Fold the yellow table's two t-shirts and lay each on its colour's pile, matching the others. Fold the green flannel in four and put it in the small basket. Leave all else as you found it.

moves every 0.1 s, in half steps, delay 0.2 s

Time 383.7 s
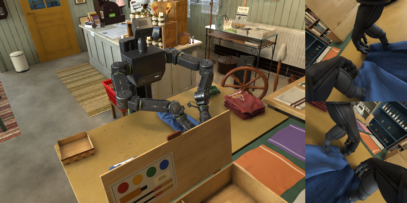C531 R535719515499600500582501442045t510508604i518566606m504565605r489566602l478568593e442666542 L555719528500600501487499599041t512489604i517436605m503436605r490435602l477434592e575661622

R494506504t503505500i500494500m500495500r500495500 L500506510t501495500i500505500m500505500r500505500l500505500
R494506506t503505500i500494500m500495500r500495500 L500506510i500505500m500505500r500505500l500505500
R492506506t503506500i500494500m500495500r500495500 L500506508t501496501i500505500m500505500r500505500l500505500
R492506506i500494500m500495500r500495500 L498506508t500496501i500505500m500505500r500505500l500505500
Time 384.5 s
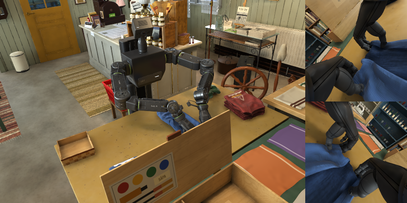C531 R532719517500600500582500442021t510518604i518552606m504552606r489553602l477575591e439666541 L555719530500600500487500599019t512480604i517448605m503448605r490448602l476447592e576661623

R494506506t503505500i500494499m500495500r500495500e492502500 L500506508t500495501i500506500m500506500r500505500l500505500
R494506506i500495499m500496500r500495500e494506500 L498506510t500495500i500506499m500506499r500505500l501506500
R492506506t502504500i500495499m500495500r500495500 L498508510t500494500i500506499m500507499r500505500l501506500e504496506
R492506506t502504500m500495500r500495500 L500508510t500493500i500506499m500507499r500505500l500506500
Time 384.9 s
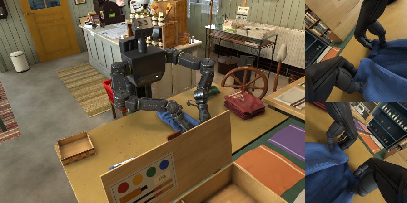C531 R532719517500600500582500442010t510522604i518545605m504546605r489548602l477575591e438665541 L555719531500600500487500599010t512476604i518453606m503453606r490453602l476452592e577661624

Rt502504501i500495499m500495500r500495500 L500508510m501503499r500505500
R494506504t502505500r500496500 Lt501490497i499506498m501506497
Rt502506500i499497499 Lt503473489i498515494m502512495
Rt503508498i499494498m500495498l500499500 Lt505461478i497522489m502516492
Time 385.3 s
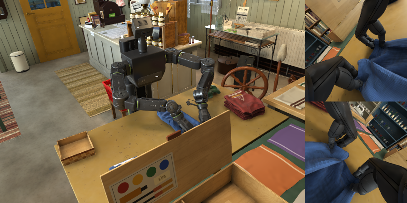C531 R531719518500600500582500442004t510526604i518543606m503541606r489541603l477575591e437665541 L554719533500600500487500599003t512472606i518457606m502456607r489459603l476460592e578660625

Rt504524491i498486494m501491495l500498501 Lt506457473i497525486m501517490
Rt507537480i497478488m502487492l500497501 Lm500517490
Rt508541476i496476486m502485491
Ri497476486l500499500
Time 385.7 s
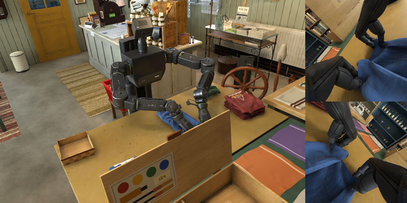C531 R530719518500600500582500442002t510527605i518541605m503541607r489539603l477574592e437665541 L554719533500600500487500599001t513471605i518458605m503457607r489461603l477461592e578660625

Rt508540476
Rt508541475
hold
Rl500499500
hold
R496502502 L502502504
R496496502 L500498506
R496490502l500499500 L500492506
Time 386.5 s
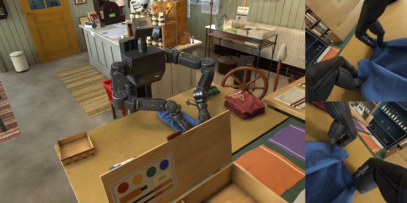C531 R530719518500600500582500442001t510528604i518541605m502542607r489539603l477571592e437665541 L554719533500600500487500599001t513471605i518458605m503457607r489461603l477461592e578660625

R496484504 L498484506
R494478506 L498478506
R494476508 L496476508
R494474508 L496476508
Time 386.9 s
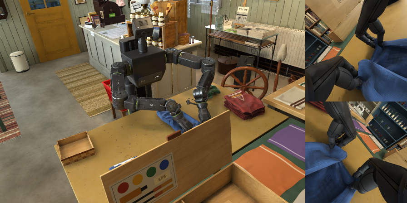C531 R530717519500600500582500442001t510528604i518541605m502542607r489539603l477570592e436665541 L554717534500600500487500599000t513471605i518458606m503457607r489461603l477461592e579659626

R496474508498500500500 L496474508
R496472510498500498500 L496474508498500498500
R494472510496500498500 L496474510496500498500
R494474510496500498500 L494474510496500498500
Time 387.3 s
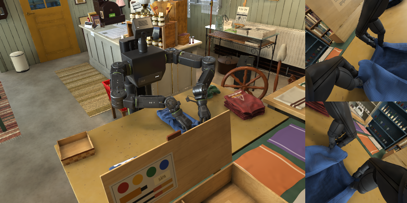C531 R529713520500600499582500442001t510528604i518541605m502542607r489539603l477570592e435663540 L554713535500600500487500599000t513471605i518458606m503457607r489461603l477461592e580657627

R494476510496500498500 L494476510496500498500
R494478510 L494478510
R494480508498500498500 L494480510498500498500
R494482508 L494480508498500498500
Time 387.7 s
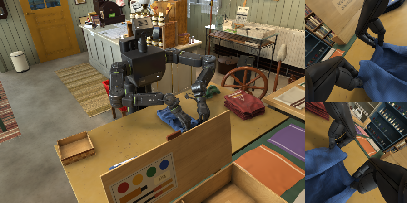C531 R528708521502600497581497442001t510528604i518541605m502542607r489539603l477570592e433661540 L553709536502600497487503599000t513471605i518458606m503457607r489461603l477461592e581655629

R496484508498500498500 L496482508
L498488506498500500500
R498494504498500500500
hold
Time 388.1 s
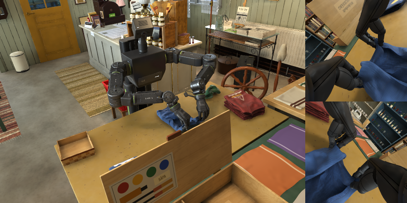C531 R528705522503600496581496442001t510528604i518541605m502542607r489539603l477570592e432660539 L552705537502600496487504599000t513471605i518458606m503457607r489461603l477461592e581654630

R498498502 L498500502
hold
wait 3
R498492506498500498500 L498492506496500498500
R494482510494500496500 L494482510494500496500
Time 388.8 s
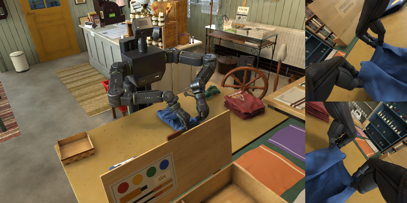C531 R528705522502600496581496442001t510528604i518541605m502542607r489539603l477570592e431660539 L552705537502600496487504599000t513470605i518458606m503457607r489461603l477461592e582654630

R492476514492500494500 L491476516492500494500
R489472518490500494500 L489472518490500494500e508486512
R487472520490500494500 L487470520490500494500
R487470522488500494500e482484497 L487470522490500494500
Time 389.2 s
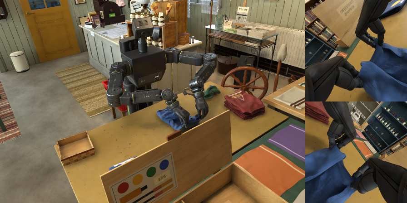C531 R527702524505600492581491442001t510528604i518541605m502542607r489539603l477570592e430659539 L551702539505600492487508599000t513470605i518457606m503457607r489461603l477461592e582653631

R485470524488500494500e484488499 L485470524488500494500
R483470525486500494500e484490499 L485470526486500494500
R483470529486500492500 L483470527486500492500
R483474529486500492500 L483476529486500492500
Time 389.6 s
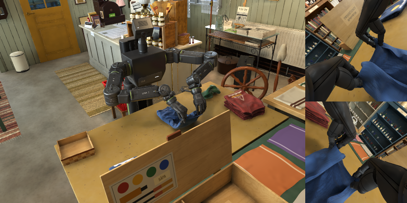C531 R525697527509598485581484443001t510528604i518541605m502542607r489539603l477570592e427657539 L549697542509599485488516598000t513470605i518457606m503457607r489461603l477461592e584651635

R483476527488500492500 L483476527488500492500
R485480526490500494500 L485478526488500494500
R485482524490500494500 L485482524490500494500
R487484522490500494500 L485484522490500494500
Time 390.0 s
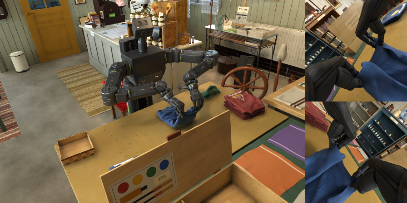C531 R522692532514596477580475445001t510528604i518541605m502542608r489539603l477570592e423656539 L547692547514596477489525596000t513470605i518457606m503457607r489461603l477461592e586650638

R489490516
hold
hold
hold
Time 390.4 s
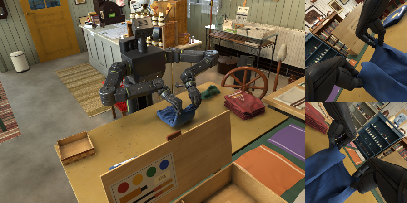C531 R520690535517595472579470446001t510528604i518541605m502542608r489539603l477570592e421657539 L545690550517595472489530595000t513470605i518457606m503457607r489461603l477461592e587650640

hold
B492500500
B477500500
B462500500
L492490514 B452500499
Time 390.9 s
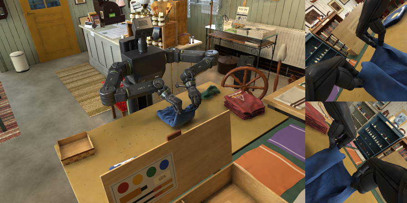C531 R520691535517595473579470446001t510528604i518541605m502542608r489539603l477570592e420657540 L545691550517595473489529595000t513470605i518457606m503457607r489461603l477461592e586650641

R496494508 B449500499
B454500499
B465500500
B481500500
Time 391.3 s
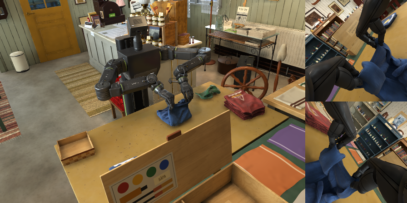C531 R510690550517594472578470446001t510528604i518541605m502542608r489539603l477570592e410656557 L535689565517594472490530595000t513470605i518457606m503457607r489461603l477461592e576650657

hold
hold
hold
hold
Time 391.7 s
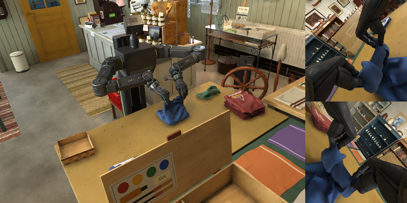C531 R504690561517594472578470446001t510528604i518541605m502542608r489539603l477570592e405657565 L528690576517595472490530595000t513470605i518457606m503457607r489461603l477461592e571650665

hold
hold
hold
hold
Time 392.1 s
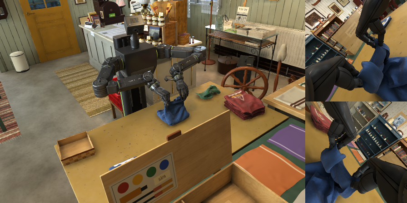C531 R504690561517595472578470446001t510528604i518541605m502542608r489539603l477570592e405657565 L529690575517595472490530595000t513470605i518457606m503457607r489461603l477461592e571650665

hold
hold
R498498504 L498498504
R496502508496500498500 L496502508496500498500
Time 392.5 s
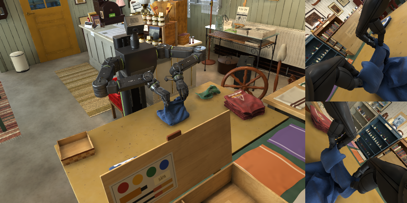C531 R504690560517595472579470446001t510528604i518541605m502542608r489539603l477570592e405657565 L529690575517595472490530595000t513470605i518457606m503457607r489461603l477461592e571650665

R492508514492500496500 L492508514492500496500
R487512520490500494500 L489512520490500494500
R487512522488500494500 L487514522488500492500
R487514524488500494500 L487516524488500492500
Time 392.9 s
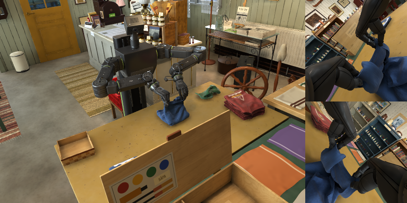C531 R504690561517594471578469446001t510528604i518541605m502542608r489539603l477570592e405657565 L529690576517594471490531595000t513470605i518457606m503457607r489461603l477461592e571651666

R487518524486500492500 L487518524486500492500
R485522524484500491500 L487522524486500492500
R485524526484498489500 L485522524484500491500
R485524524484498489500 L485524526484500491500
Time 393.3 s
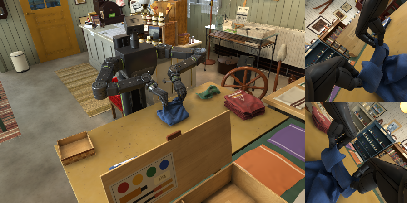C531 R502693565522590463577461449001t510529604i518541605m502542608r489539603l477570592e403661566 L526693580522590463492539592000t513470605i518457606m503457607r489461603l477461592e572655667

R485526524486498492500 L485526524484500491500
R487528522486500492500 L487528522486500492500e496528502
R487528520486500494500 L487530520488500492500
R489528518488500494500 L489528518488500492500
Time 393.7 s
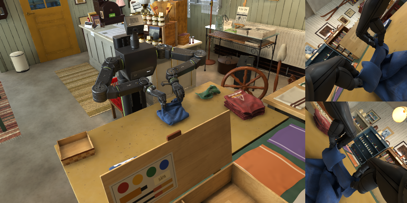C531 R500698569527585455574452454000t510529604i518541605m502543608r489539603l477570592e401667567 L524698583527585455494548587000t513470605i518457606m503457607r489461603l477461592e572661669

R489528518488500494500e500524506 L489528516488500494500
R491526516490500494500 L491526516490500494500
R492524514490500494500 L492524514490500494500
R494522512492500494500 L494522512492500494500
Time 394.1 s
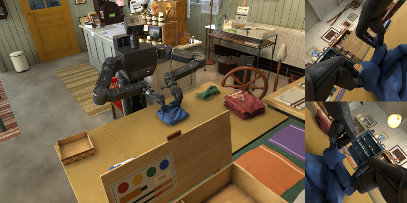C531 R498702571530581449573446457000t510529604i518541605m502543608r489539603l477570592e400672568 L523702586531581449496554584000t513470605i518457606m503457607r489461603l477461592e571666669

R494520510492500496500e494530512 L494522510492500496500
R496514506e496522510 Le496522506
R498506504498500498500 L498506504
hold
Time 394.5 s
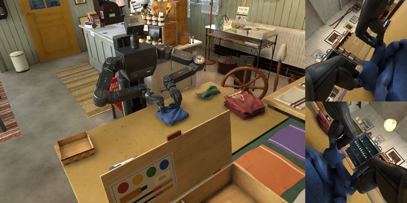C531 R497707573533576444570441461000t510529604i518541605m502543608r489540603l477570592e400676569 L521707588534576444498559580000t513470605i518457606m503457607r489461603l477461592e570671670

hold
hold
hold
hold
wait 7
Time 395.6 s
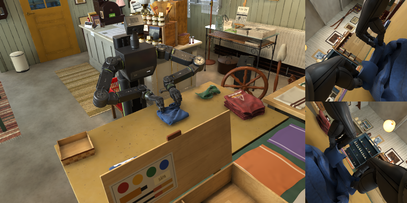C531 R497708574534575444570440461000t510529604i518541605m502543608r489540603l477570592e399678570 L521708588534576444498560580000t513469605i518456606m503457607r489461603l477461592e570672670

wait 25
Rt508539477 Lt506459475
Rt506532484i497483491m502490493r500503500l500499500 Lt504467482i498519490m502510493r499496501l499495501
Rt504510496i499502499m501508499r499516502l500498500 Lt501490495i500498499m500492499r499488501l497486502
Rt502488500i500519500m501519498r499524500 Lt500513500i500483500m499481498r498477500l499477501
Rt502482501i500522500m500519498r500520499l500499499 Lt499520500i500481499m497481498r500479499l501479499
Rt501479501i499521499m500515498r500511498 Lt499522501i499481499m499485499r501487499
Rt500490500i499509499m500507499r501505499 Lt500510500i500491499m500494499r502493499l502494498
